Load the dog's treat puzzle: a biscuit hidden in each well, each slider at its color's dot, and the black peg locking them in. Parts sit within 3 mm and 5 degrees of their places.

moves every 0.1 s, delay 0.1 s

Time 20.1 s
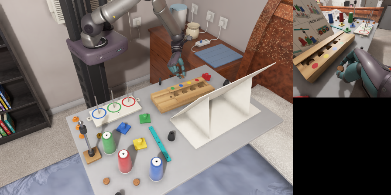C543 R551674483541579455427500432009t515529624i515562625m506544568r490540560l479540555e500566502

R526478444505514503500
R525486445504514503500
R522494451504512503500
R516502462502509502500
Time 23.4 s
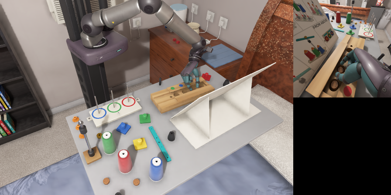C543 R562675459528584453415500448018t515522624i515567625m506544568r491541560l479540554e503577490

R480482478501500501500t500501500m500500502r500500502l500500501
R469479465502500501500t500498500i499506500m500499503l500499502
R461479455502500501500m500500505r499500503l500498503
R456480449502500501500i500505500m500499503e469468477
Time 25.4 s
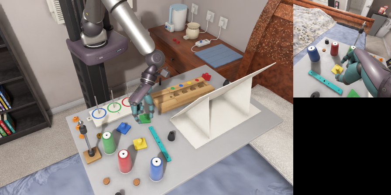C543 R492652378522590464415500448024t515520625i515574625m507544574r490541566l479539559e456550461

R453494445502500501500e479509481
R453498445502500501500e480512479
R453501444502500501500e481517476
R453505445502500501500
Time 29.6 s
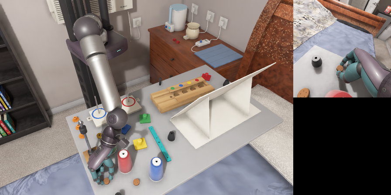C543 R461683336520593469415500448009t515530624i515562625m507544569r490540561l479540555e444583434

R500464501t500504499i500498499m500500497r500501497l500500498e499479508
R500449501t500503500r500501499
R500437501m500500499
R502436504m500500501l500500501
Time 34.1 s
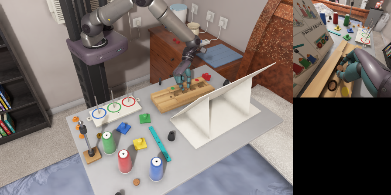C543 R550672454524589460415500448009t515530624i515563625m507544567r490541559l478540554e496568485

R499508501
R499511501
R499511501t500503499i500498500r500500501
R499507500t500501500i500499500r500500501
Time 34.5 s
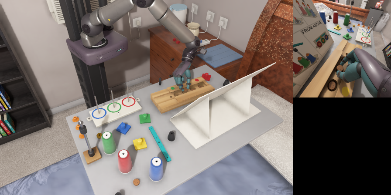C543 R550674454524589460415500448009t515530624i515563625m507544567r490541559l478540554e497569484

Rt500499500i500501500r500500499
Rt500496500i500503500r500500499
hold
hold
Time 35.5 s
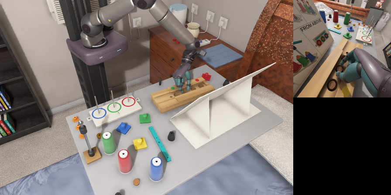C543 R550676454524589460415500448013t515527624i515566625m507544567r490541559l478540554e497570484

Rt499497500
Rt499497500
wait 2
R499494500
R500489500501500499500
R501487500505499498500m500500501r500500501
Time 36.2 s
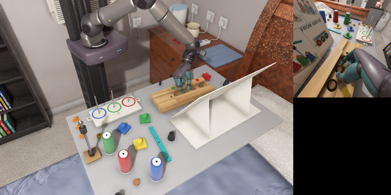C543 R550675454524589460415500448016t515524624i515566625m507544567r490541559l478540554e497569484

R503490500511499496500t500501500i500501500m500499503r500500502l500500502
R504494501516498494500i500502500m499500505r500499504
R505497500520498493500m499500505r500499505
R506499501521498493500m500500502l500500502
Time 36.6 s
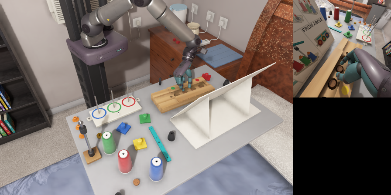C543 R551673454529591471416510447016t515525624i515568625m506543571r490540562l478540556e492566479

R506500501519498493500m500500502
R504504501514499495500r500500501l501499503
R502507501
R500509500504500499500
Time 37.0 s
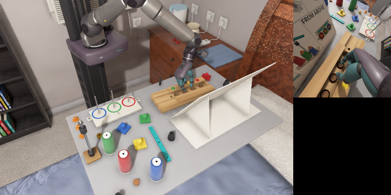C543 R554673455536593490418526449016t515525624i515568625m506543574r490540565l479539559e488565473

R500510500
R500507500
R500503501
hold
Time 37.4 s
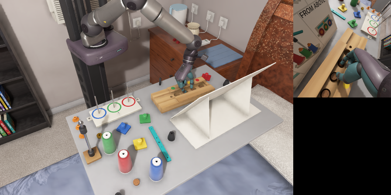C543 R554676455536593492418527450015t515525624i516567625m506543574r491540566l479539560e488567472

Ri499502501
R499499501
R499497500i499503501
R499495500
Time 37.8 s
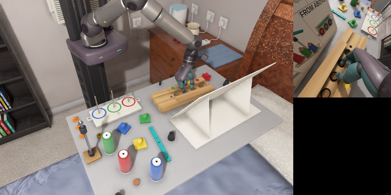C543 R554676456536593492418527450016t515525624i515568626m506543574r491540566l479539560e488567472

R499494500
R499494500
Ri500499499
hold
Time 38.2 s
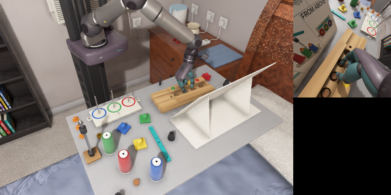C543 R555674456536593492418527450017t515525624i515570626m506543574r491540566l479539560e488566472

hold
hold
R498493500
R497486498
R493477489500498501500
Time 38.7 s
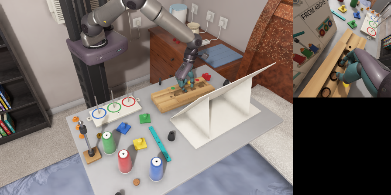C543 R554673456536593492418527450016t515525624i515569625m506543574r491540566l479539560e487565472

R487471477500496502500t500495500i500505500
R479471461500493504500
R474475450500491505500
R470481442500490506500e473488485
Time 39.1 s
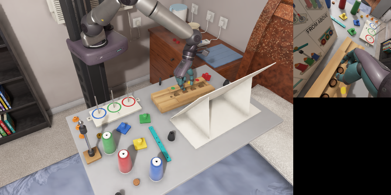C543 R549664446533594494420525445023t515520624i515573625m506543574r491540566l479539560e480560469

R468486439499489506500
R467490437499489506500
R466492437499489506500
R467494436500490506500
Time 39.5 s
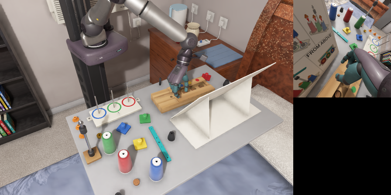C543 R539661426527596497426519435023t515520624i515573625m506543574r491540566l479539560e472558464

R467495436499490506500
R467497437499490506500
R467497437499489506500
R467498437500489506500
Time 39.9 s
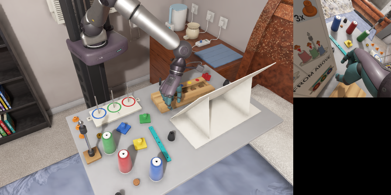C543 R528660406521598500433514427023t515520624i515574625m506543574r491540566l479539560e465559457

R467499437500489506500
R467500437499489506500
R467500437499489506500
R467501437499489506500
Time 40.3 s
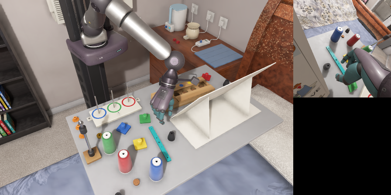C543 R517660386514599502442509419023t515520624i515574625m506543574r491540566l479539560e459563450

R467502437499489506500
R467503438499489506500e490523479
R467504438499489506500e491526479
R467506438499489506500e492530479
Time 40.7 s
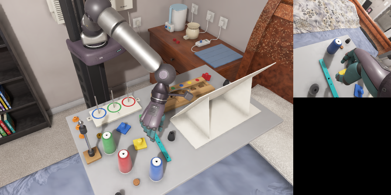C543 R505661363505600503453505412023t515520624i515574625m506543574r491540566l479539560e455570444

R468508438499489506500
R468512439499490506500
R469515441499490506500
R472522449499491505500
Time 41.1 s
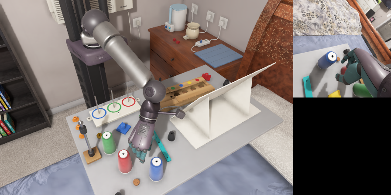C543 R496664345499600503462502408023t515520624i515574625m506543574r491540566l479539560e452582436

R477527459499492504500
R485528474
R492524487
R497515496
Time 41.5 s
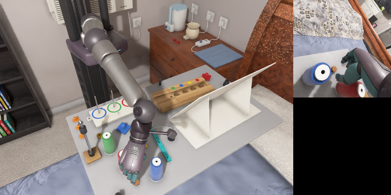C543 R490673334495600503468501405023t515520624i515574625m506543574r491540566l479539560e452596432

hold
R500501501499500500500
hold
hold
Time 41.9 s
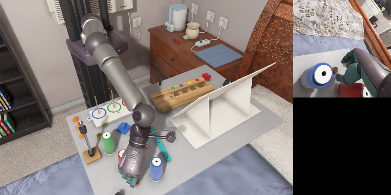C543 R490675334495600502468500405023t515520624i515574625m506543574r491540566l479539560e452597432

hold
hold
hold
R500499502
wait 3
R499503501t500501500
R499507501t500506500i500496500m500500499l500500499
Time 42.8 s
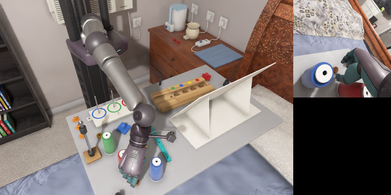C543 R490675334495600502468500405023t515520624i515574625m506543574r491540566l479539560e453597432

R499512501t500503500i500497500m500500501l500499500
R499514501t500504500i500497500m500501500l500500499
R499515501t500499500i500499500m500500501l500500501
R499514501t500504500i500496500
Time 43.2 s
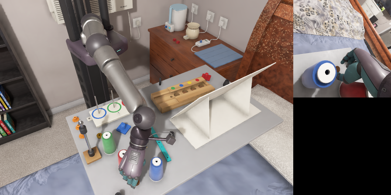C543 R490679334495600502468500405018t515524624i515571625m506544574r491540566l479539559e453600432

R499512501t500504500
R499510501i500496500
R499507502t500504500i500496500
Rt500504500i500496500
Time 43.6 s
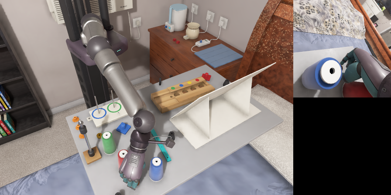C543 R490683334495600502468500405012t515528624i515566625m506543574r491540566l479539560e453602432

Rt500504500i500496500
Rt500501500i500498500
Rt501505498i501494498m500500498r500501499l500500498
Rt501508497i501491497m500500497r500500497l501500497
R499500502t501508498m500500497
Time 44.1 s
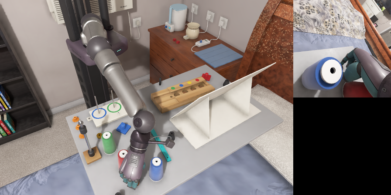C543 R490683334495600501468500405009t515530624i516564625m506543573r491540564l479539558e453602432

R499498501t501508498m500500497r500500497l501500497
R499494501m500500497r500500497
R499490501m500500497l500500498
R500478503m500500497r499500497l500500498
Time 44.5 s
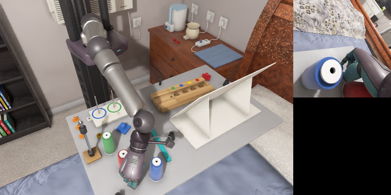C543 R489682334495600502468500405007t515531624i515564625m506544569r491540561l479539555e453601432

R501463505
R505451513500502500500m500500497r500501497l500501498
R510444525500503500500e499450513
R516449540500505500500t500507499m500500497r500501498l500501498
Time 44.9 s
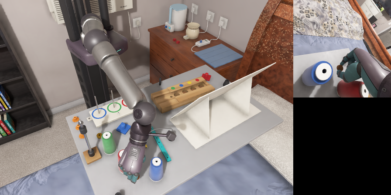C543 R491669337495600502467500406007t515532624i515563625m507544566r490540558l479540553e451591433

R521457552500507500500
R523469560500508500500
R525479564500509499500m500501499r500501499l500501499
R527486567500509499500
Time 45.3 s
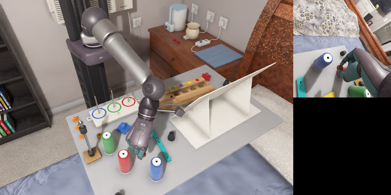C543 R498658354496600501460500408007t515532624i515563625m507544564r490541557l478541552e453573441

R527492568500509499500
R528497569500509500500i501493499m500501499r499502499
R527501568500509500500
R527504568500509500500
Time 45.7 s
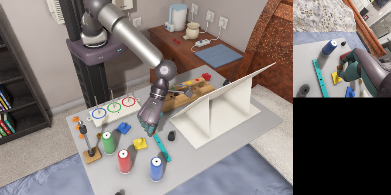C543 R508656376497600501451500413007t515532624i515563625m507545562r490543556l478541551e458564449

R527505568500509499500t500508498i501492498e523488523
R527507568500509499500
R527508568500509499500
R527509567500509500500
